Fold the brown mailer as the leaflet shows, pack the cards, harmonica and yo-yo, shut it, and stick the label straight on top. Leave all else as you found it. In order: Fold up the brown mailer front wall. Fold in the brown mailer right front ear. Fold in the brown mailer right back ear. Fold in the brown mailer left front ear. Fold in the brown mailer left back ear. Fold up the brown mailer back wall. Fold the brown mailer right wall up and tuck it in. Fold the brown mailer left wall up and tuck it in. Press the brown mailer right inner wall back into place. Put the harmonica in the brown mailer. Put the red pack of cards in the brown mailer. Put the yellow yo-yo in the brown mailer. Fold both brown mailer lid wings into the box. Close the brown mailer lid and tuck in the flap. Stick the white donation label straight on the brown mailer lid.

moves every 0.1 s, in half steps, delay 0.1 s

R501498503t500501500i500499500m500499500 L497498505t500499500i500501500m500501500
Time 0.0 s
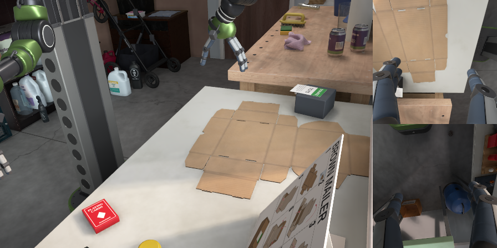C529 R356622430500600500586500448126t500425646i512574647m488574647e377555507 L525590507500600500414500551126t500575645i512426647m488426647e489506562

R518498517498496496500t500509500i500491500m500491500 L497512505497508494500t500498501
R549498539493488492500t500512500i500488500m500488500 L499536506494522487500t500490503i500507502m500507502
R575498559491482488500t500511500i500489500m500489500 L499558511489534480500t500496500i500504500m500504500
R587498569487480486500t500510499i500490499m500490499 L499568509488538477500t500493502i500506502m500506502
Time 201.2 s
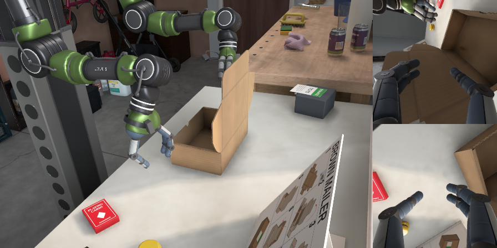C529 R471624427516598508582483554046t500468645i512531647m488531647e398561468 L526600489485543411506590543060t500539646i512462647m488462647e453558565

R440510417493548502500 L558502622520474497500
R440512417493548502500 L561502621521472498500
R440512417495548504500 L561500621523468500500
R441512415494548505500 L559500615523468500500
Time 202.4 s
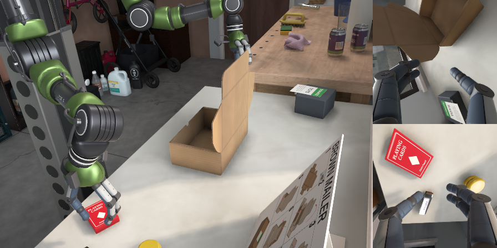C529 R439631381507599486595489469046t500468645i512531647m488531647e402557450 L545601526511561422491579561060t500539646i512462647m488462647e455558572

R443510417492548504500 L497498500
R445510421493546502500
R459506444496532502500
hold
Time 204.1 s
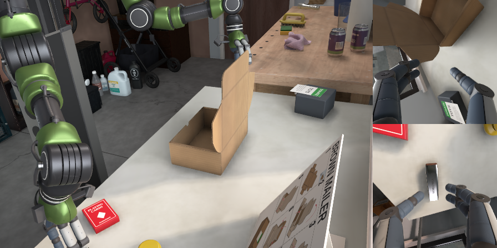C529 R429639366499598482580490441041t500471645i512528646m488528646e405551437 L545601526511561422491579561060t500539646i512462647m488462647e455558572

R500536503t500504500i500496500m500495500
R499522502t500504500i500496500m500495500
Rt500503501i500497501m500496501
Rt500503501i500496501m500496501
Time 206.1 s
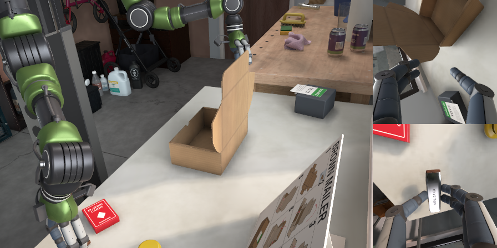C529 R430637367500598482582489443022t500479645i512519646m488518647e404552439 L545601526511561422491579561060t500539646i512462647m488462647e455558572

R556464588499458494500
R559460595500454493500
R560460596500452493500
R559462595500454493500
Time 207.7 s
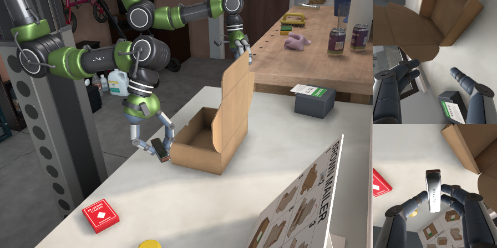C529 R479612429527596492586479546022t500479645i512519646m488518647e397561470 L545601526511561422491579561060t500539646i512462647m488462647e455558572

R568514606496454505500
R566522608497454508500
R566526608497454508500
R566526608497454508500
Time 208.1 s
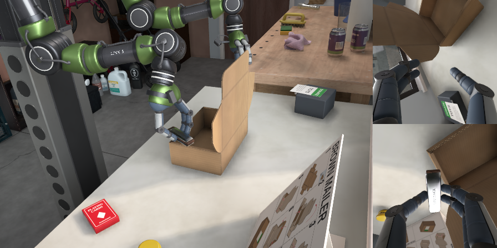C529 R491616447525597497571484568022t500479645i512519646m488518647e404560472 L545601526511561422491579561060t500539646i512462647m488462647e455558572

R566526608498454506500
R565526607498454506500
R560536600498458506500
R552546587498462506500
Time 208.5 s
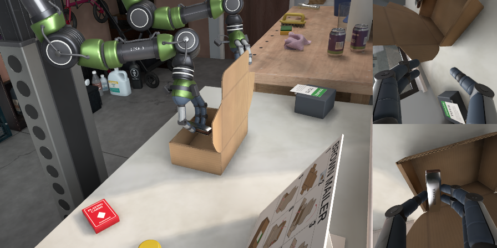C529 R503621466520598501551488585022t500479645i512519646m488518647e414557476 L545601526511561422491579561060t500539646i512462647m488462647e455558572

R534568558498474503500
R515586529
R501596508
R496590499
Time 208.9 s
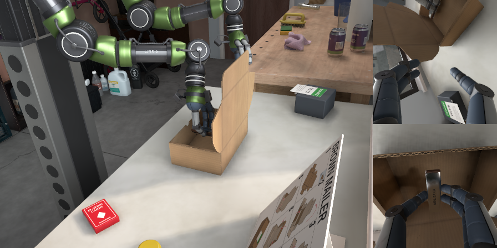C529 R507633473518598502541490591022t500479645i512519646m488518647e420554479 L545601526511561422491579561060t500539646i512462647m488462647e455558572

R494568498
R497546498
hold
R498508499t500511496i500491497m500491497
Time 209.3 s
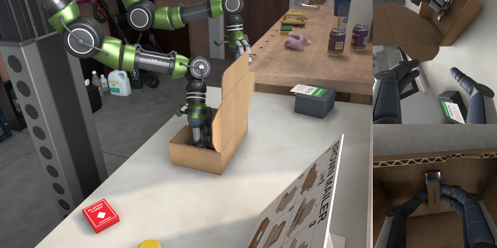C529 R507645473519598502541490591022t500479645i512519646m488518647e425552480 L545601526511561422491579561060t500539646i512462647m488462647e455558572

Rt500504499i500497499m500497499
Rt500499500i500501500m500501500
Rt500498500i500502500m500502500
R497498500t500497500i500503500m500503500
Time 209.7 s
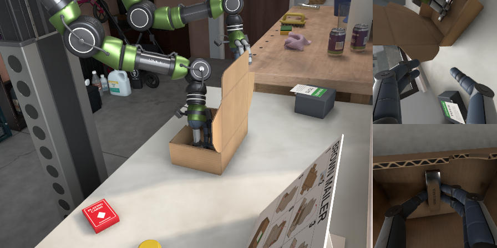C529 R507645473519598502541490590025t500478645i512521647m488520647e426552480 L545601526511561422491579561060t500539646i512462647m488462647e455558572

Ri500503500
Rt500498500m500502500
Rt500499500i500502500m500503500
hold
hold
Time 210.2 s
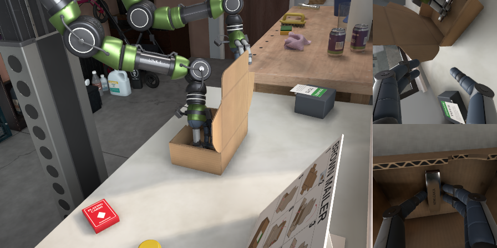C529 R507645473519598502541490590032t500475645i512524647m488524647e426552480 L545601526511561422491579561060t500539646i512462647m488462647e455558572

hold
hold
Rt500499500
R497498498
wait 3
R497482498
R497464498
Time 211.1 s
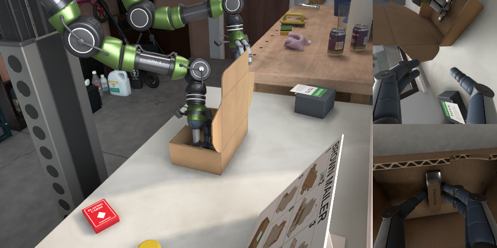C529 R507645473519598502541490590033t500474645i512524647m488524647e425552480 L545601526511561422491579561060t500539646i512462647m488462647e455558572

R497436498
R496414499
R497398500
R491396496t500496500i500505500m500505500
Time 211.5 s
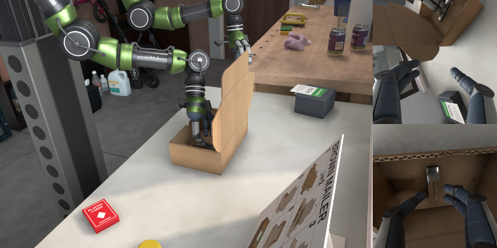C529 R507634473519598502541490590033t500474645i512524647m488524647e420555479 L545601526511561422491579561060t500539646i512462647m488462647e455558572

R467420470500504503500t500487500i500513500m500513500
R436450439500508503500t500480500i500521500m500521500
R413472416499512504500t500479500i500521500m500521500
R403482409498512503500
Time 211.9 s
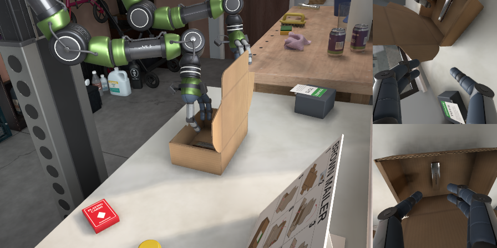C529 R503622469518598502543490590056t500463645i512536647m488536647e414557477 L545601526511561422491579561060t500539646i512462647m488462647e455558572

R400488407499512504500
R402498408499512504500
R403508406499512504500
R404516408500512507500
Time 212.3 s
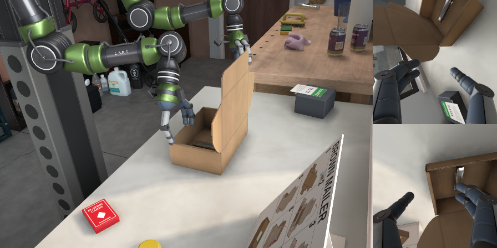C529 R484620451516599501550491586084t500449645i512550647m488550647e396561474 L545601526511561422491579561060t500539646i512462647m488462647e455558572

R406520406500512507500
R407522407500512507500
R406524409501514506500
R406524409501514506500
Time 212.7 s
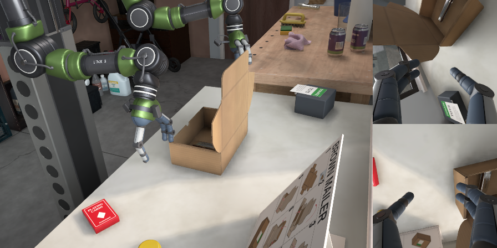C529 R468623435512599500557493582084t500449645i512550647m488550647e388562474 L545601526511561422491579561060t500539646i512462647m488462647e455558572

R406526409500518507500
R406528409500522510500
R407530407500524510500
R407530407500526513500
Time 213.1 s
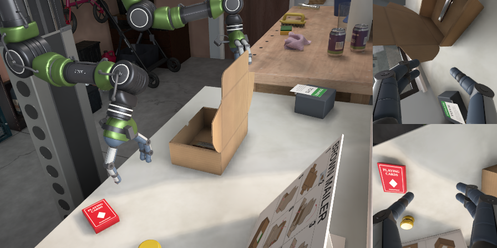C529 R452628419508600500566494575084t500449645i512550647m488550647e385562475 L545601526511561422491579561060t500539646i512462647m488462647e455558572

R409530408500528513500
R412528414499528512500
R439520439500520507500
R467510467
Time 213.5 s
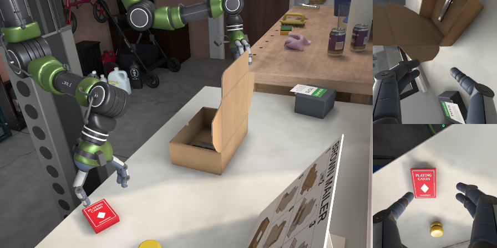C529 R437633404502600501577498564084t500449645i512550647m488550647e387562472 L545601526511561422491579561060t500539646i512462647m488462647e455558572

hold
hold
R499498502
hold
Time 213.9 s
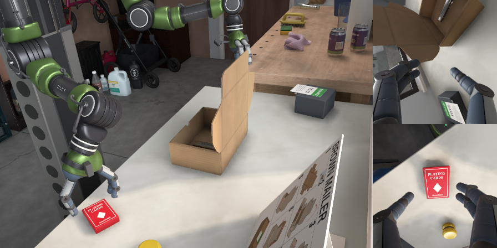C529 R434634401501600500578499562084t500449645i512550647m488550647e387562471 L545601526511561422491579561060t500539646i512462647m488462647e455558572

hold
R502522504t500503500i500497500m500497500
R502544507t500504500i500498500m500498500
R504556508t500503500i500498500m500498500
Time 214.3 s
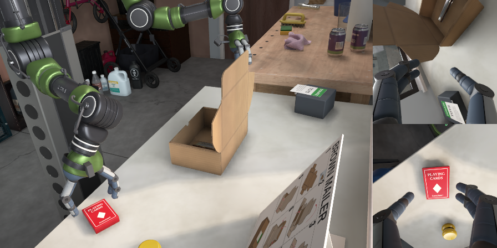C529 R435636401500600500579499562082t500450645i512549647m488549647e387562471 L545601526511561422491579561060t500539646i512462647m488462647e455558572

R502552507t500503500i500498500m500498500
R499544504t500507500i500495500m500495500
R498536503t500506500
R499522502t500505500i500495500m500496500
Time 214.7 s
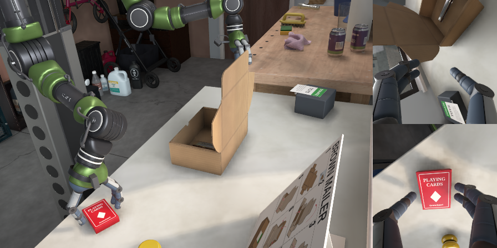C529 R435645402500600500578500562071t500457645i512545647m488545647e389562470 L545601526511561422491579561060t500539646i512462647m488462647e455558572

Rt500505500i500495500m500495500
R500502500t500505500i500495500m500495500
Rt500505500i500495500m500495500
Rt500500501i500499500m500495500
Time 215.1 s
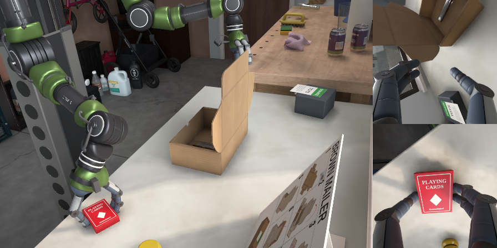C529 R435647402501600500578499562062t500461645i512540647m488540647e390562469 L545601526511561422491579561060t500539646i512462647m488462647e455558572

R497498500m500500499
R497490500t500505499i500497499m500497499
R497478500t500510498i500494499m500496499
R499458502t500512498i500492500m500493500
R499448502i500492499
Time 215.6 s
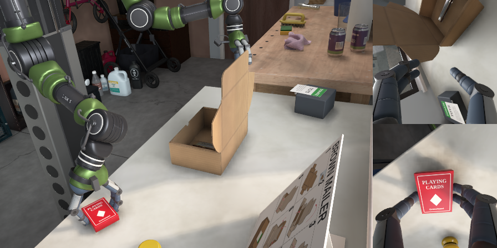C529 R435644402500600500578499562060t500463645i512540646m488540646e389562470 L545601526511561422491579561060t500539646i512462647m488462647e455558572

R499456502i500490499m500491499
hold
Rm500491499
hold
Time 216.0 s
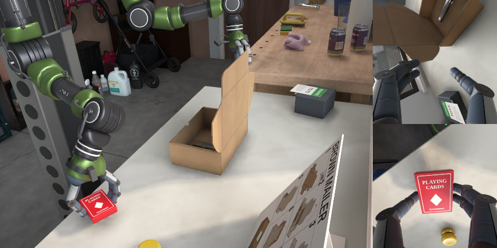C529 R435638402500600500578499562060t500463645i512540647m488539646e388562471 L545601526511561422491579561060t500539646i512462647m488462647e455558572

hold
R527484531500484500500
R555468559500468500500
R576456582498456499500
R582454590498452499500
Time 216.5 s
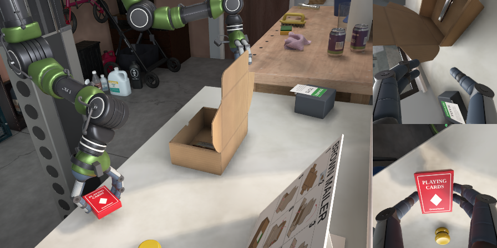C529 R441635408500600500571500570060t500463645i512540647m488539646e386562473 L545601526511561422491579561060t500539646i512462647m488462647e455558572

R584454591500452497500
R584454591501450498500
R584454588501450498500
R582456587501450498500
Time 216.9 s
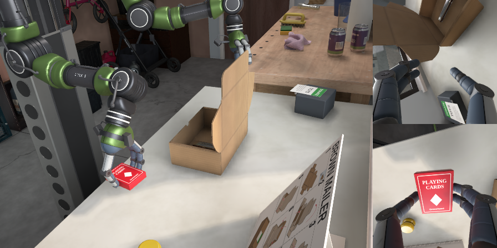C529 R453629421501600499552500586060t500463645i512540647m488539646e385562474 L545601526511561422491579561060t500539646i512462647m488462647e455558572

R577460584501452498500
R569466577501452498500
R559476567501452498500
R553482560501450498500
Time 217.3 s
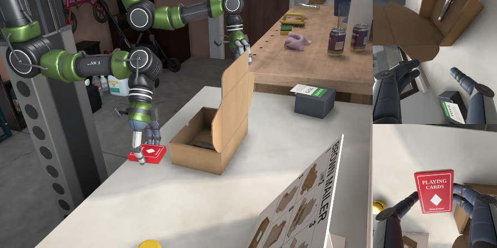C529 R469621437501600500521500598060t500463645i512540647m488539646e388562474 L545601526511561422491579561060t500539646i512462647m488462647e455558572

R547488551501450498500
R544492548501452498500
R542494547500452500500
R541494546500452500500
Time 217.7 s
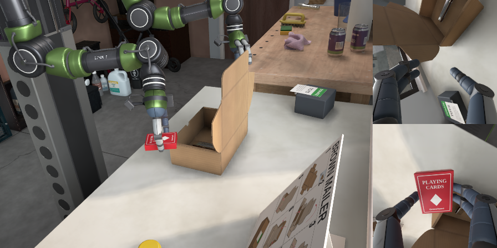C529 R477620446501600500492500600060t500463645i512540647m488539646e389562474 L545601526511561422491579561060t500539646i512462647m488462647e455558572

R541494546500452500500
R542496547501452498500
R546498552501450498500
R551500556500450500500
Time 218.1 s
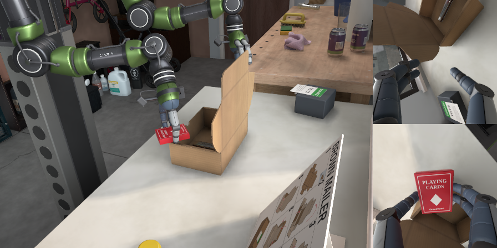C529 R485619454501600500464500593060t500463645i512540647m488539646e392562475 L545601526511561422491579561060t500539646i512462647m488462647e455558572

R559502565500452500500
R566506572500452500500
R571508579501452498500
R574510581500452500500
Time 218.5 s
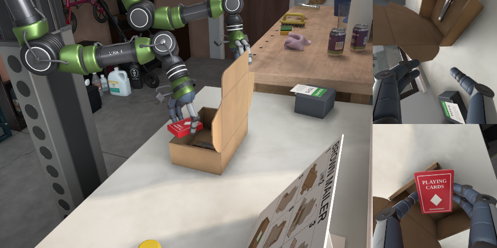C529 R494620464500600500441500581060t500463645i512540647m488539646e397561476 L545601526511561422491579561060t500539646i512462647m488462647e455558572

R576510582500452500500
R576512582500452500500
R574516581501452498500
R569528575501456498500
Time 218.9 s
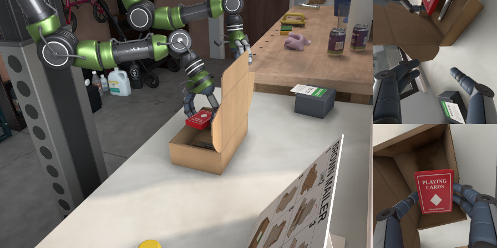C529 R509622480499600500419500558060t500463645i512540647m488539646e411558479 L545601526511561422491579561060t500539646i512462647m488462647e455558572

R547554551501470498500
R523582525501484498500
R504598508
R497596500
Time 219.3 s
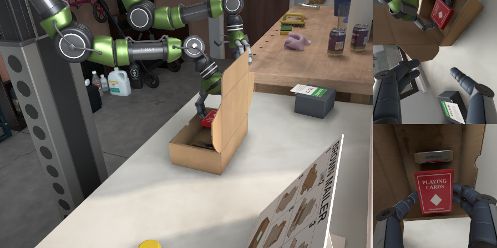C529 R517630488499600500410500544060t500463645i512540647m488539646e418555481 L545601526511561422491579561060t500539646i512462647m488462647e455558572

R496576499
R496550499
R496526499
Rt500508499i500493500m500494500
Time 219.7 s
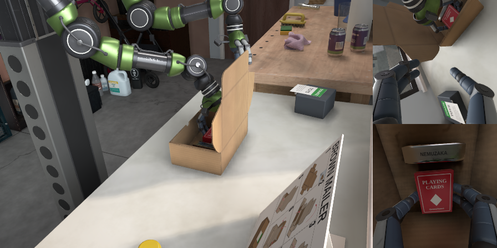C529 R517645488500600500410500543060t500463645i512540647m488539646e423553482 L545601526511561422491579561060t500539646i512462647m488462647e455558572

Rt500503500i500498500m500498500
Rt500499500i500501500m500501500
Rt500498500i500502500m500502500
Rt500497500i500503500m500503500
Rt500496500i500504500m500504500
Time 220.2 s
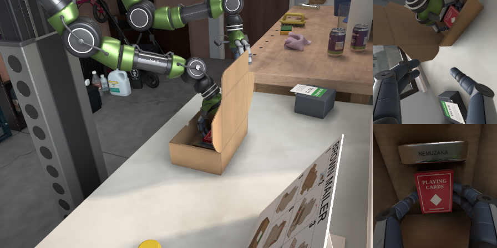C529 R516646488500600500410500543064t500460645i512542647m488542647e423553482 L545601526511561422491579561060t500539646i512462647m488462647e455558572

Rt500496500i500503500m500502500
Rt500496500
hold
Ri500499500
hold
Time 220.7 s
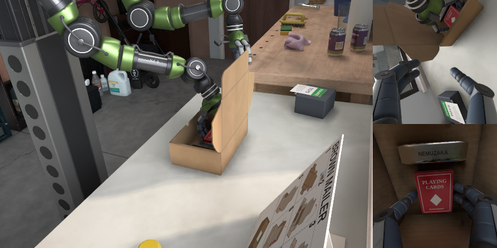C529 R516646488500600500410500543071t500455645i512544647m488544647e423553482 L545601526511561422491579561060t500539646i512462647m488462647e455558572

hold
R498482499
R498464499
R498434499
R498412499
R498398499
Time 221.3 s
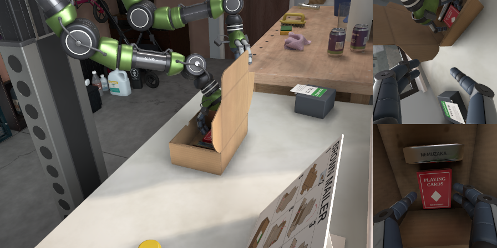C529 R517639488500600500410500543071t500455645i512544647m488544647e419555481 L545601526511561422491579561060t500539646i512462647m488462647e455558572

R492396494500502500500t500498500i500502500m500502500
R465420466496512499500
R435448433493524500500
R412472408490532500500
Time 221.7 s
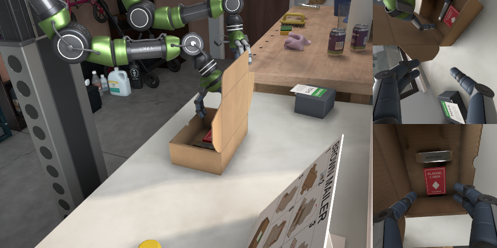C529 R514623485501600499411501546074t500454645i512545647m488545647e411558480 L545601526511561422491579561060t500539646i512462647m488462647e455558572

R406478396488534499500
R411482392490534500500
R420486387492532501500
R437492377496528502500
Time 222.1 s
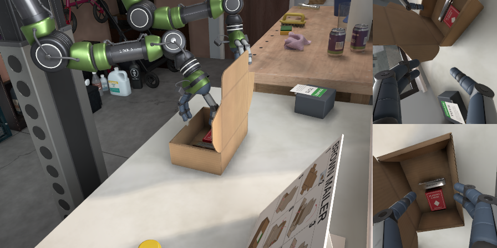C529 R499620468501600494422505563074t500454645i512545647m488545647e397561476 L545601526511561422491579561060t500539646i512462647m488462647e455558572

R452496368500524500500
R461498363504522501500
R467500362504520501500
R467500362504520501500
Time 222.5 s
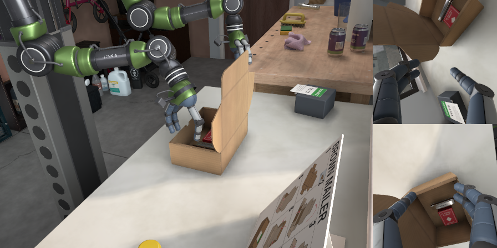C529 R491619445499600495432503574074t500454645i512545647m488545647e394561473 L545601526511561422491579561060t500539646i512462647m488462647e455558572

R465502363504520501500
R465506363503520500500
R464512365503520500500
R463522367501520498500
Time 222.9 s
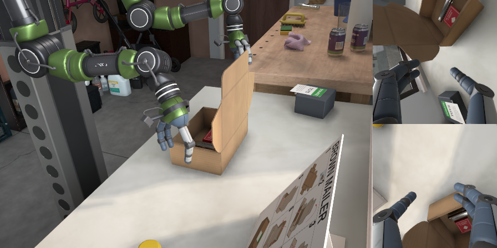C529 R485620422498600498442501581074t500454645i512545647m488545647e396561470 L545601526511561422491579561060t500539646i512462647m488462647e455558572

R463526367501520498500
R463528367500520497500
R463528367500520497500
R462530368498520499500
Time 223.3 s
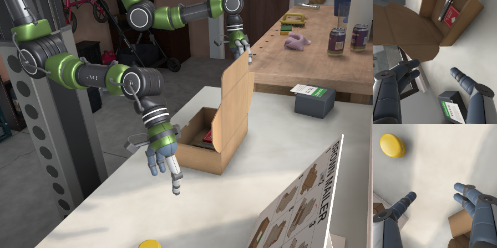C529 R479625399499600500452500588074t500454645i512545647m488545647e401559462 L545601526511561422491579561060t500539646i512462647m488462647e455558572

R462530368500520500500
R463530369500520500500
R464526378500520500500
R472518414498514499500
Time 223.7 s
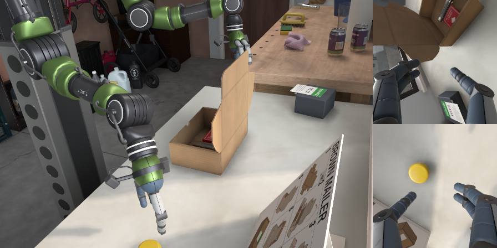C529 R474629379500600500461499592074t500454645i512545647m488545647e406557454 L545601526511561422491579561060t500539646i512462647m488462647e455558572

R485508456
hold
R497498500
hold
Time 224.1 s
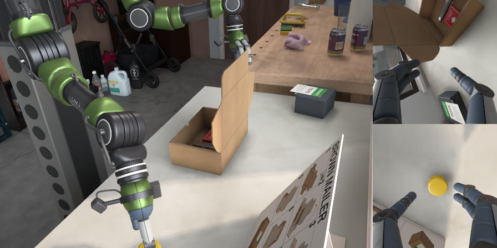C529 R471632367500600500467500594074t500454645i512545647m488545647e409554447 L545601526511561422491579561060t500539646i512462647m488462647e455558572

hold
hold
hold
R500498503
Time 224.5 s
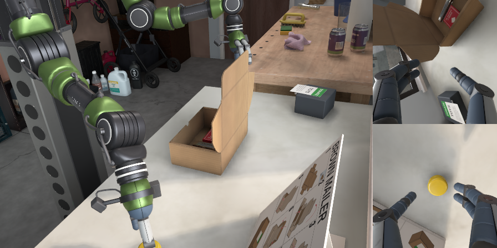C529 R471632368500600500467500594074t500454645i512545647m488545647e409554447 L545601526511561422491579561060t500539646i512462647m488462647e455558572

hold
hold
hold
hold
R501522506t500502500i500499500m500499500
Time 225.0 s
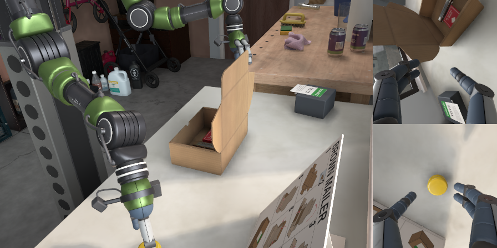C529 R471632368500600500467500594074t500454645i512545647m488545647e409554447 L545601526511561422491579561060t500539646i512462647m488462647e455558572

R503544510t500507500i500495500m500495500
R503556510t500502500i500499500m500499500
R502550507t500507500i500494500m500494500
R502542504t500503500i500497500m500497500
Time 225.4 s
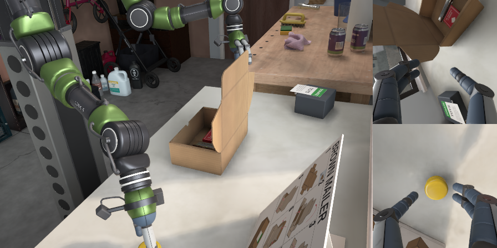C529 R472640369500600500467500594067t500458645i512543647m488542647e411553445 L545601526511561422491579561060t500539646i512462647m488462647e455558572

R499536504t500504500i500497500m500497500
R498522503t500510498i500492499m500492499
Rt500499500i500498500m500498500
Rt500497500
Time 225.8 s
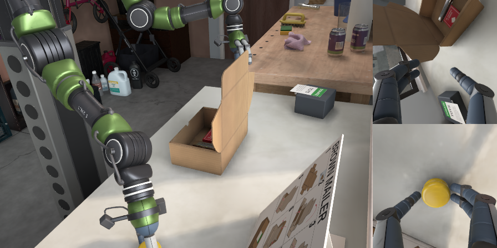C529 R472645369500600500467500594053t500466645i512536646m488536646e413551443 L545601526511561422491579561060t500539646i512462647m488462647e455558572

Rt500503501i500496500m500496500
Rt500505500i500495500m500495500
Rt500505500i500495500
Rt500505500i500495500m500495500
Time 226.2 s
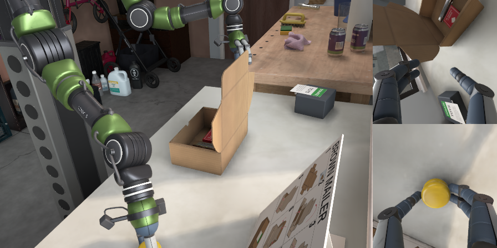C529 R472645369500600500467500594049t500467645i512533647m488533646e413552443 L545601526511561422491579561060t500539646i512462647m488462647e455558572

Rt500505500i500495500m500495500
Rt500505500i500495500m500495500
Rt500505500i500495500m500495500
Rt500499500i500501500m500495500
Rt500501500i500499500m500499500
